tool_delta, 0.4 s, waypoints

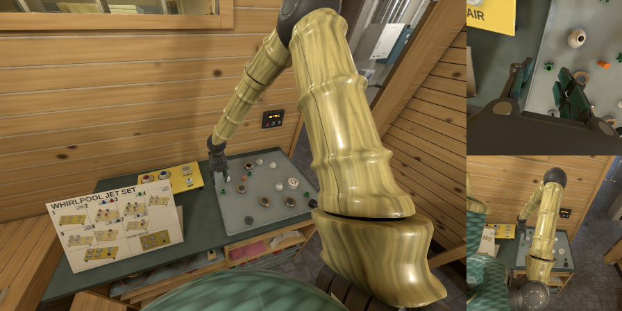R -76 626 557, -1 100 0, 96 1 28, 48. Base. Head -22 40. Camera 753, 0 64 77, 100 0 0

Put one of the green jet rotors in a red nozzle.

R491515542499500500500 B500500500 E501500
